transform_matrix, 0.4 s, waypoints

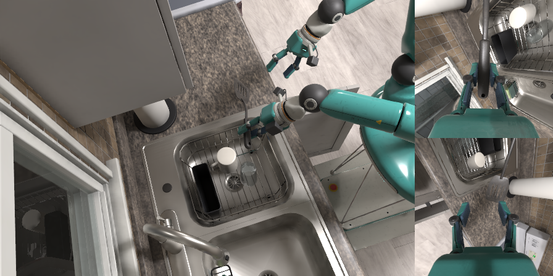R 493 -292 240, 63 7 -77, 76 -21 61, 60. L 664 -115 242, 71 -18 -68, -55 44 -70, 22. Camera 788 309 1138, -1 -45 -89, -95 28 -13
right matrix: 0.121 0.765 0.633 0.493 0.976 -0.210 0.067 -0.292 0.184 0.609 -0.771 0.240; gripper: 0.060
left matrix: -0.426 -0.555 0.715 0.664 -0.878 0.443 -0.179 -0.115 -0.218 -0.704 -0.676 0.242; gripper: 0.022

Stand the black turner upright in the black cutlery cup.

right matrix: 0.129 0.763 0.633 0.493 0.974 -0.216 0.062 -0.291 0.184 0.609 -0.772 0.240
left matrix: -0.363 -0.321 0.875 0.740 -0.673 0.740 -0.008 -0.065 -0.645 -0.591 -0.484 0.282; gripper: 0.000
